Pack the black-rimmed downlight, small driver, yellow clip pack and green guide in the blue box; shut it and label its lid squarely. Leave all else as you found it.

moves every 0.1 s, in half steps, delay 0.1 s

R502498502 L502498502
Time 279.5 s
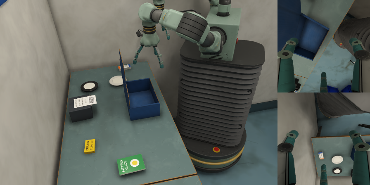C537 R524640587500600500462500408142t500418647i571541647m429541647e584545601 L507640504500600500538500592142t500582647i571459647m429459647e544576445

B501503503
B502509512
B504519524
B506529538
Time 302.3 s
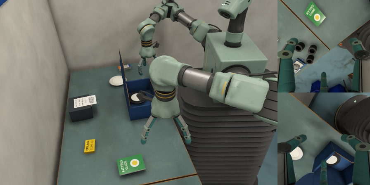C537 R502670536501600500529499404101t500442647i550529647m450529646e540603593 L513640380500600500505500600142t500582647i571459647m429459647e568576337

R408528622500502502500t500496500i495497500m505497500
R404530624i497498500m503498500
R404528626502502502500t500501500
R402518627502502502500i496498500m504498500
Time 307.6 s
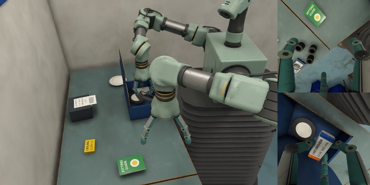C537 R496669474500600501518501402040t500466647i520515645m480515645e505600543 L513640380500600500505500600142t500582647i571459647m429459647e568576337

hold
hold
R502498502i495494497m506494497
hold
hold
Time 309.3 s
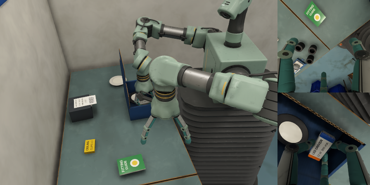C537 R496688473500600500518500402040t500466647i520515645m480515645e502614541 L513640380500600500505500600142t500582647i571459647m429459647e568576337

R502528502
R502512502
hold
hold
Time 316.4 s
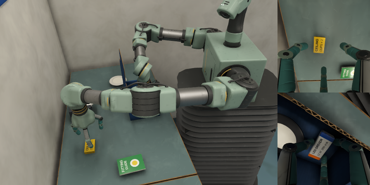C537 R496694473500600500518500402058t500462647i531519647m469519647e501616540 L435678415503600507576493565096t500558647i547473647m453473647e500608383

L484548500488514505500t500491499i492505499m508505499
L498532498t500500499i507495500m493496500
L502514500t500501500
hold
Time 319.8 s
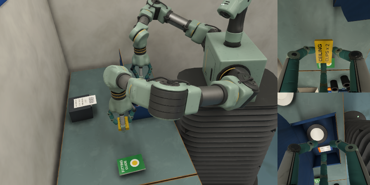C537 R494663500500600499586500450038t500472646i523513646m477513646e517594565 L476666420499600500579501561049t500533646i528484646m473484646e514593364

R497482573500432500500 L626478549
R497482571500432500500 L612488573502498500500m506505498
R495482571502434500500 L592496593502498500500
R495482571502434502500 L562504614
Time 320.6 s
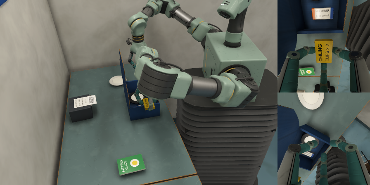C537 R492657525500600500596500528040t500472647i524514647m476514647e533591582 L501665452500600499578501562049t500533646i528484646m472484646e506588385

R497480569500432500500e537496530 L478510635
R497480569500434500500e537498528 L471510634
R497480569502434500500 L467510630
R497482567502436500500 L462510624500498500500
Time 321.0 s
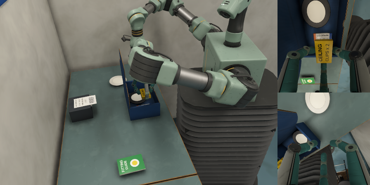C537 R491654537501600499579500562040t500472647i524514647m476514647e540590588 L496667475500600500578500563049t500533646i528484646m472484646e501590407

R496482561502440502500 L461508615
R497484549500450500500 L465506592
R500486536500462500500 L473506567502498502500
R500490520500478500500 L484502538
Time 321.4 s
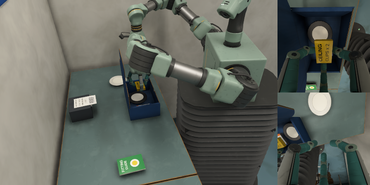C537 R490652546501600499557500582040t500472647i524514647m476514647e545590591 L490669492500600499577500564049t500533646i528484646m472484646e500593424

hold
hold
hold
hold
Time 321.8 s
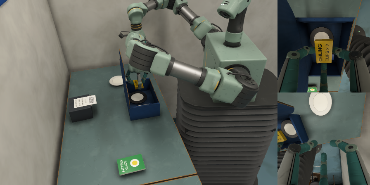C537 R490651548500600500553500585040t500472647i524514647m476514647e545590591 L489669494500600500577500564049t500533646i528484646m472484646e500594426

Lt500493498i494506498m505505498
hold
R503498494 L501498494
hold
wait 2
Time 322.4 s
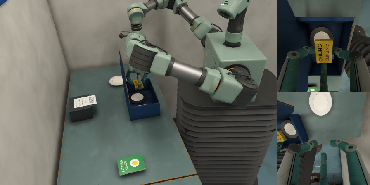C537 R490652547500600500553500585040t500472647i524514647m476514647e545590591 L489669494500600500577500564049t500533646i528484646m472484646e500594426

R502496498
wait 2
L502514498
L502534498
L504560498
L502576498
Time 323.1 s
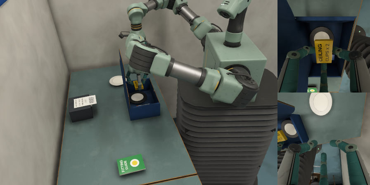C537 R490651547500600500553500585040t500472647i524514647m476514647e545590591 L489672494500600500577500564049t500533646i528484646m472484646e499597426

L502578498
L502570498
L502554498
L504540498
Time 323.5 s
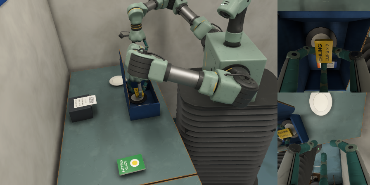C537 R490651547500600500553500585040t500472647i524514647m476514647e545590591 L489685493500600500577500564049t500533646i528484646m472485646e497605427

L502524498
hold
hold
hold
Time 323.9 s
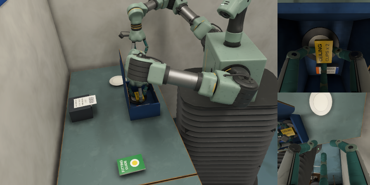C537 R490651547500600500553500585040t500472647i524514647m476514647e545590591 L489689493500600500577500564049t500533646i528484646m472485646e497607427

Lt500494499i496505499m504503499
Lt500498500i499502500m501501500
L502496498t500501500i501500500m499500500
Lt500502500i502499500m498499500
Lt500503500i503498500m497498500
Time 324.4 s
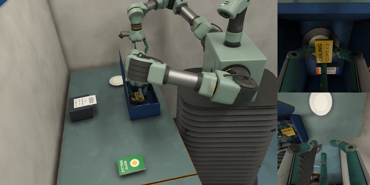C537 R490651547500600500553500585040t500472647i524514647m476514647e545590591 L489689493500600500577500564052t500535647i530483647m471484646e497607427

Lt500504500i503498500m496498500
Lt500512500i510494500m489493500
Lt500519500i516490500m483490500
Lt500525500i522487500m477487500
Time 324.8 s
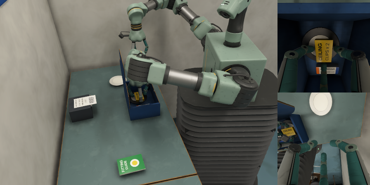C537 R490651547500600500553500585040t500472647i524514647m476514647e545590591 L489689493500600500577500564073t500546647i538478647m462478647e497607427

Lt500524500i524486500m476486500
Lt500517500
Lt500511499
Li504497499
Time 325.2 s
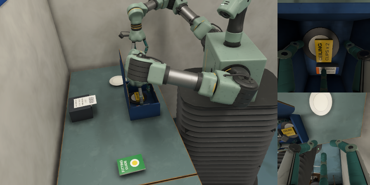C537 R490651547500600500553500585040t500472647i524514647m476514647e545590591 L489689493500600500577500564123t500570647i560466647m439465647e497607427

Li503497499
Li503497499m499499500
L502496498t500499500i503497499
Lt500499500i503498499
Li503498499
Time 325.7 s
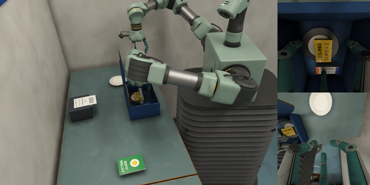C537 R490651547500600500553500585040t500472647i524514647m476514647e545590591 L489689493500600500577500564128t500572646i562464647m438464647e497607427

L502492498
L502470498
L502442498
L502402496
L509380487500496500500
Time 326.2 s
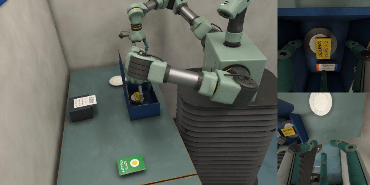C537 R490652547500600500553500585040t500472647i524514647m476514647e545590591 L489684493500600500577500564128t500572646i563464647m438464647e497604427

L528392457500482500500
L550424418500468500500
L564458383500454500500i499500500
L564476363500448500500i499501500
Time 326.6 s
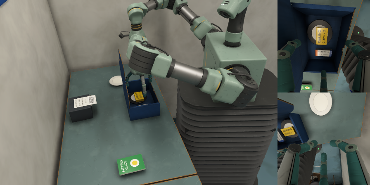C537 R490651547500600500553500585040t500472647i524514647m476514647e545590591 L495667483499600500567500574129t500572646i564463646m438464647e500591415

L555482354500444498500
L543484349500442498500
L528486346500440498500i499501500
L518490345498438500500
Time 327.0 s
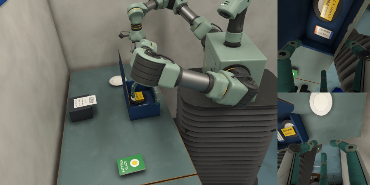C537 R490651547500600500553500585040t500472647i524514647m476514647e545590591 L502665459499600501539500592128t500572646i563464646m438464647e504588391

L506498345498438500500
L494506344498436498500
L480516345500436498500e567526365
L467522351500434500500
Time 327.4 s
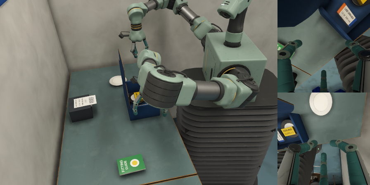C537 R490651547500600500553500585040t500472647i524514647m476514647e545590591 L502666433500600500504500600128t500572646i562464646m438464647e514591366

L455526356500434500500
L446526361498434500500
L440526365498434500500
L436528370498434500500
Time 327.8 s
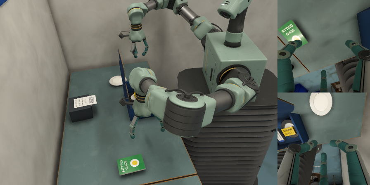C537 R490651547500600500553500585040t500472647i524514647m476514647e545590591 L494670410500600500466500594128t500572646i562464646m438464647e525597349

L437540376498436500500
L440552388498442500500
L455560416498456500500
L472558447498472502500
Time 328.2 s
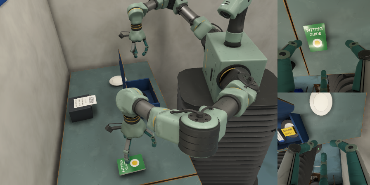C537 R490651547500600500553500585040t500472647i524514647m476514647e545590591 L484678391501600500437501577128t500572646i562464646m438464647e531604341

L487540475500486502500
hold
hold
hold
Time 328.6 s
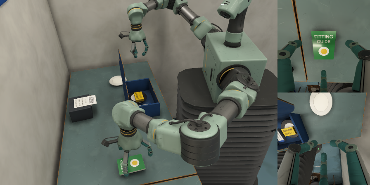C537 R490651547500600500553500585040t500472647i524514647m476514647e545590591 L482684388500600500432500573128t500572646i562464646m438464647e531608340

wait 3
L502498502
hold
hold
L502518502t500492500i492505500m507504500
L502538502t500488500i488507500m510506500e487512507
L502550500i489506500m510506500
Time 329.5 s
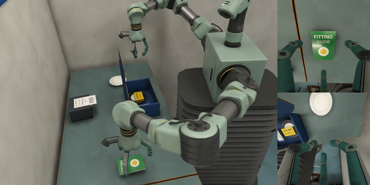C537 R490651547500600500553500585040t500472647i524514647m476514647e545590591 L482685388500600500432500573120t500568646i559466646m441466647e531608340

L502544500t500493500i489506500m510506500
L502526500t500496500i489506500m510506500
Lt500496500i489506500m510506500
Lt500494500i489506500m510506500
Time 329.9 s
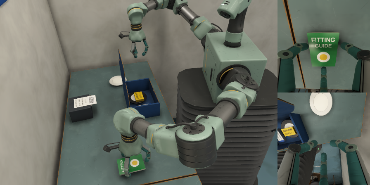C537 R490651547500600500553500585040t500472647i524514647m476514647e545590591 L482692388500600500432500573091t500558646i544475646m454474647e529611341

L502498500t500492500i489506500m510506500
Lt500491500i496503500m510506500
Lt500500501m503501500
Lt500497500i493505499m507503499
